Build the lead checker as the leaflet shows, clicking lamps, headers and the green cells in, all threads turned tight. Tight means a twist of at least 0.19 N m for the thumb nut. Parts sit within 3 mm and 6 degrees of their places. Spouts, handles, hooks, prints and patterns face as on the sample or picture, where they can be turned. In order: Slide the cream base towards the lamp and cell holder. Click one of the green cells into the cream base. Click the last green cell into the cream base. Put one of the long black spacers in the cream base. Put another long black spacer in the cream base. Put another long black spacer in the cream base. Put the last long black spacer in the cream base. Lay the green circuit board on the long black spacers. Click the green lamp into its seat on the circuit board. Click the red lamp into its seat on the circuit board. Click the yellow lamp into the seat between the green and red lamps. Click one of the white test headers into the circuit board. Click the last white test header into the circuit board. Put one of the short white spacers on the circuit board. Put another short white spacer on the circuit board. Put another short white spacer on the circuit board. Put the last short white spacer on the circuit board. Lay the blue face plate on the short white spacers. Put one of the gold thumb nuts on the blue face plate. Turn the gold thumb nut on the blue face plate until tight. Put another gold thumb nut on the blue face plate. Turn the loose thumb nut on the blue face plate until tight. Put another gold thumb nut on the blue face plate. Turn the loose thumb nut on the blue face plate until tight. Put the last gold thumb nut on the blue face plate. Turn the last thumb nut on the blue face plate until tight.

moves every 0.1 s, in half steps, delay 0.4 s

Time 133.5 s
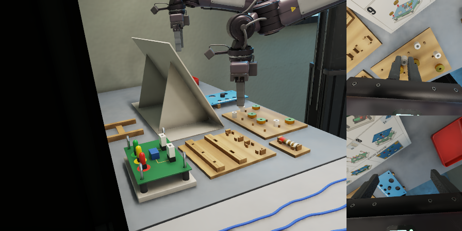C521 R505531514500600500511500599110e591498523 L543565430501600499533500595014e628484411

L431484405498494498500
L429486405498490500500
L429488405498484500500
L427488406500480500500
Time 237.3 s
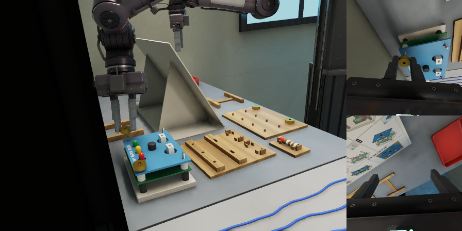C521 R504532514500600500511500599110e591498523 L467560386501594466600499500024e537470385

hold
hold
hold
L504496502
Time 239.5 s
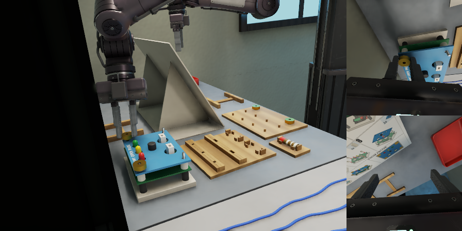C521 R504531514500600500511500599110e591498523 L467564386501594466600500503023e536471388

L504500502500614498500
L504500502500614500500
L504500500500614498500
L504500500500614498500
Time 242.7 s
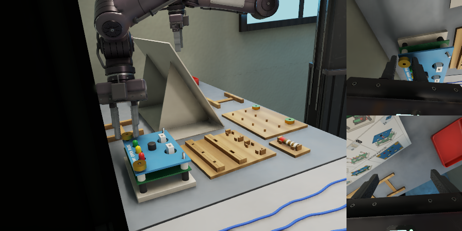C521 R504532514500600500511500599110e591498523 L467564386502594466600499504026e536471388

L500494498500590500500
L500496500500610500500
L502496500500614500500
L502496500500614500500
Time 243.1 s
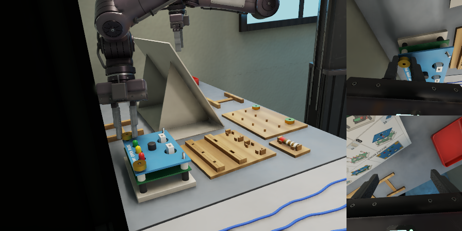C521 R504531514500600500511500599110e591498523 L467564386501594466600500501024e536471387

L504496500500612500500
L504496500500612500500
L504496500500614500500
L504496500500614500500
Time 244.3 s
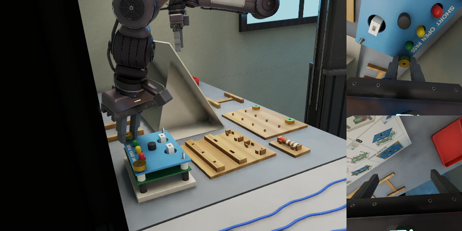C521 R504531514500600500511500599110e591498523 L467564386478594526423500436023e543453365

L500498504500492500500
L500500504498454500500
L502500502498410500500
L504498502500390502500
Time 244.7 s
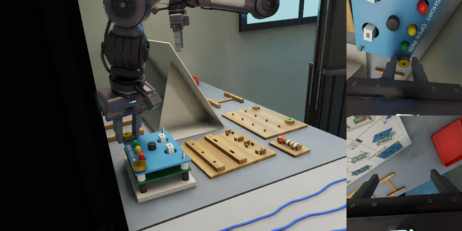C521 R505531514500600500511500599110e591498523 L467564386481594528417500444031e542453366

L504496502500388502500
L502496502500388500500
L500498502500388500500
L502500502498388500500
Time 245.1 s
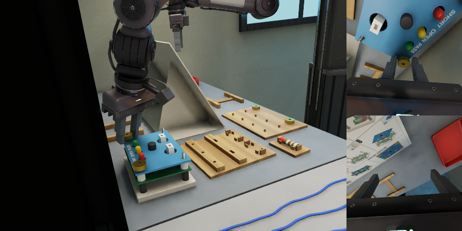C521 R504532514500600500511500599110e591498523 L467564386473594519442500419031e547454363

L502498502498386502500
L502498500498386502500
L504498498500388500500
L502496500500388500500
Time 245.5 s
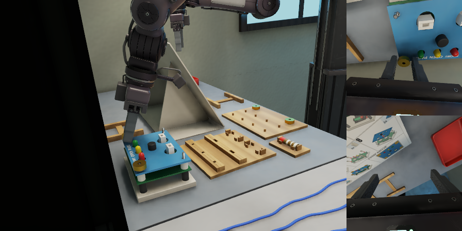C521 R505531514500600500511500599110e591498523 L467564386467594492523500403031e549459364

L502496502498396500469
L506498504498436500500
L506498504500478500500
L504496500500496500500
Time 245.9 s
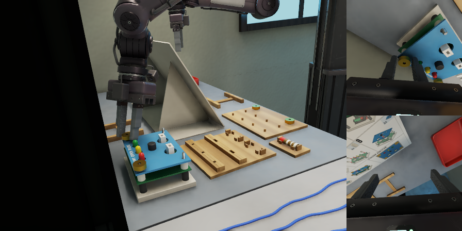C521 R504531514500600500511500599110e591498523 L467564386484594470589500454031e543468376

hold
hold
hold
hold
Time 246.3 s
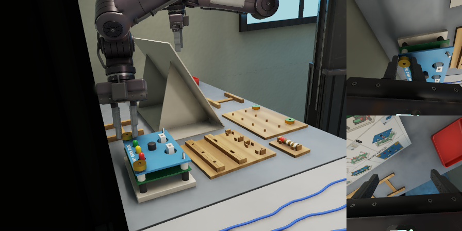C521 R504532514500600500511500599110e591498523 L467564386501594466600500503025e536472388

hold
hold
hold
L500496498500548502500
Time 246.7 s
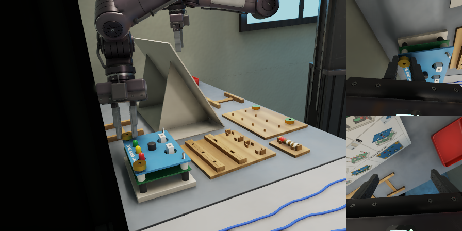C521 R504531514500600500511500599110e591498523 L467564386502594466600500503024e536471388

L500496500500596500500
L502496498500612500500
L502496500500612500500
L504496500500612500500
L504496502500614500500
L504496502500614500500
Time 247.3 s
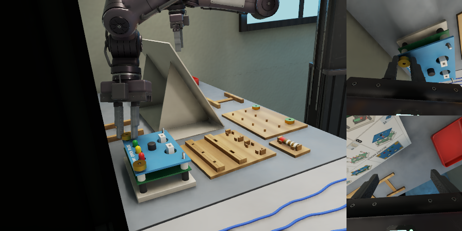C521 R505531514500600500511500599110e591498523 L467564386489594468595500468024e541470380

L504496502500614500500
L504496500500614500500
L504496500500614500500
L504496500500612500500
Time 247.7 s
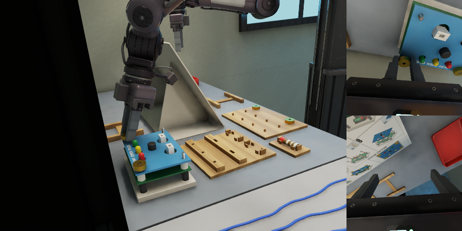C521 R504531514500600500511500599110e591498523 L467564386468594487538500408023e548460365

L504496500500604500510
L504496500500566500508
hold
hold
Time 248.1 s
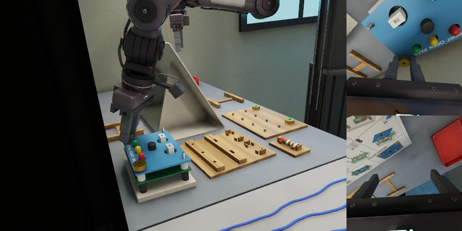C521 R504531514500600500511500599110e591498523 L467564386470594516455500411023e548454362

L504496500498492500500
L504498502498454500500
L504500502500410500500
L504498502500390500500
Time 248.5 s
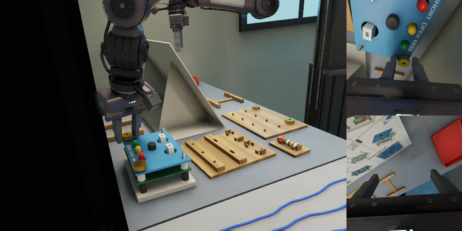C521 R504532514500600500511500599110e591498523 L467564386481594529417500444033e542453366

L502496502500388502500
L500496502500388502500
L502498502500388500500
L502500502498386500500
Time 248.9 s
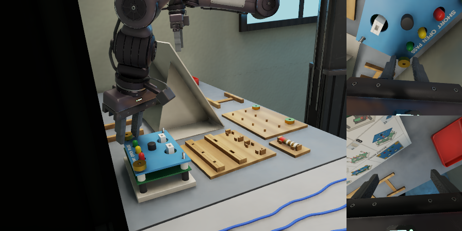C521 R504532514500600500511500599110e591498523 L467564386473594520442500419033e547454363

L502498502498386500500
L502498500498388500500
L502498500498388502500
L502498500500388502500
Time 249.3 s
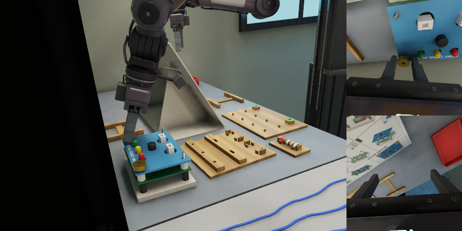C521 R505531514500600500511500599110e591498523 L467564386467594492523500403031e549459364

L504496502500394500469
L506498504500434498500
hold
hold
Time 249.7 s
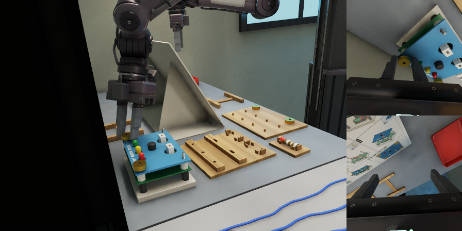C521 R504531514500600500511500599110e591498523 L467564386484594469589500454031e543469377

hold
hold
L502496500498508500500
L502496500498548502500
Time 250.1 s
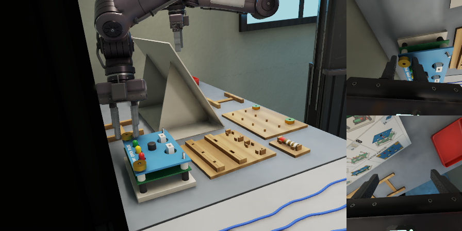C521 R504532514500600500511500599110e591498523 L467564386502594466600499503031e536472388

L502496500500590502500
L502496500500608500500
L502496500500612498500
L502496500500614498500
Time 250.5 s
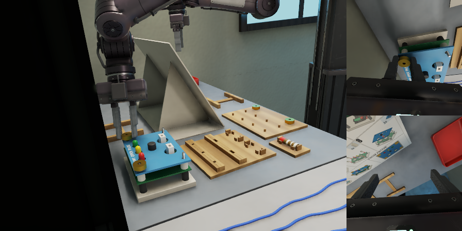C521 R504532514500600500511500599110e591498523 L467564386499594465600499496024e538471384

L504496500500614498500
L504496500500612498500
L504496500498612498500
L504496500498614500500
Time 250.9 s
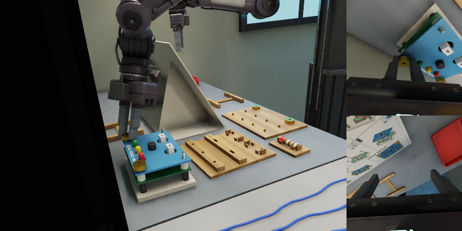C521 R505531514500600500511500599110e591498523 L467564386476594475573500432023e545465371

L504498500498614500500
L504498500498614500500
L504496500500606500510
L504496500500564500508
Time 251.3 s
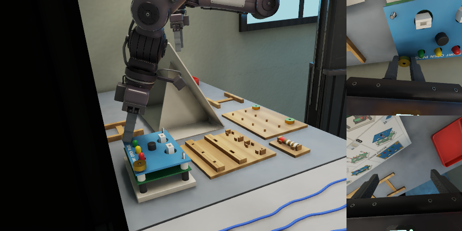C521 R504531514500600500511500599110e591498523 L467564386466594502497500400023e550456362

L504496500498522500500
hold
hold
hold
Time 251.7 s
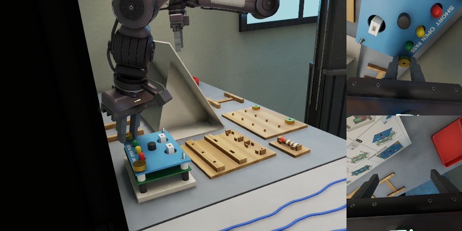C521 R504531514500600500511500599110e591498523 L467564386479594527423501436023e543454365

L500498502500492502500
L500498502500452500500
L504498502500410500500
L504498502500392502500
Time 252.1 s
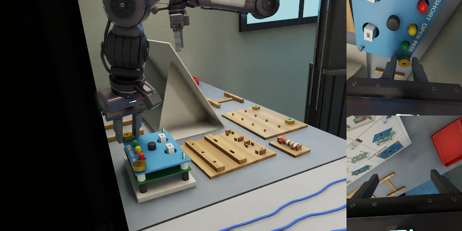C521 R505531514500600500511500599110e591498523 L467564386481594528417500444031e542453366

L504496500500388502500
L502496502500386500500
L500498504500386500500
L500500502498386500500
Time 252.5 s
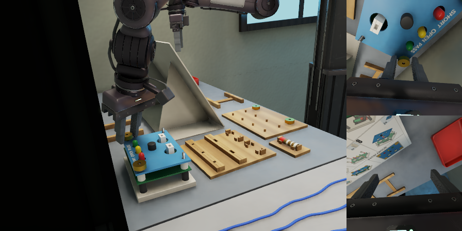C521 R504532514500600500511500599110e591498523 L467564386473594520442500419031e547454363

L502500500498388500500
L502498500498388500500e459542563
L502496500500388500500
L502496502500386502500
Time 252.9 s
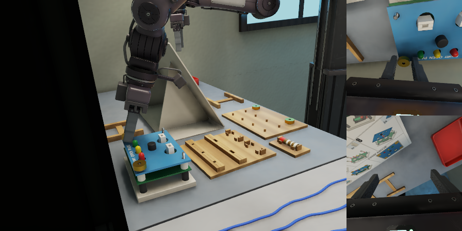C521 R505531514500600500511500599110e591498523 L467564386467594492524500403031e550459364

L504498502498394500469
L506498504498436498500
hold
L504496498500496502500
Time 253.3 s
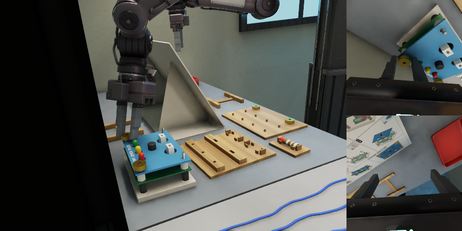C521 R504531514500600500511500599110e591498523 L467564386484594470589500454031e542468376

L502496500500500502500
hold
hold
hold
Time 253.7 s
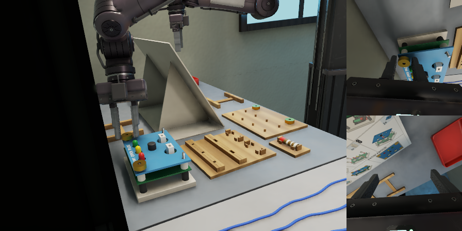C521 R504532514500600500511500599110e591498523 L467564386502594465600499503031e536471388

L502496500500548500500
L502496500500596500500
L502496500500612500500
L502496500500612500500
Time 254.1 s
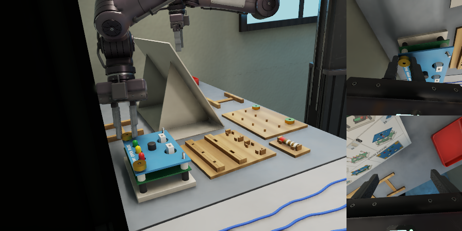C521 R505531514500600500511500599110e591498523 L467564386501594466600500503024e536471388

L502496500500612500500
L504496502500614498500
L504496500500614498500
L504496500498614500500
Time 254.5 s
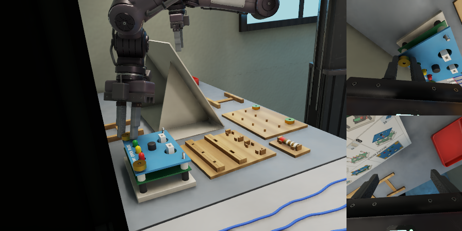C521 R505531514500600500511500599110e591498523 L467564386482594471586500449024e543467375

L504496500498614500500
L504498500500614500500
L504498500500614500500
L504496500498606500510
